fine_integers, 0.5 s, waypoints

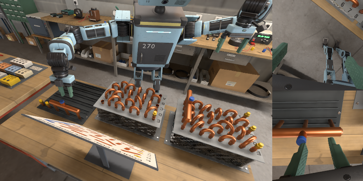R 497 -557 185, 16 -4 -99, 16 99 -1, 40. L 409 332 440, 0 0 -100, 0 -100 0, 110. Base. Camera 1027 -200 705, -74 6 -67, 4 100 5
49740,-55714,18531,2409,29663,-354,3994,40923,33156,43976,-31395,-16,35,11000,0,0,0

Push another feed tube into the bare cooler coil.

44698,-73567,12518,5785,28700,-521,3994,40928,33151,43993,-31390,-15,36,11000,-12,-15,-1
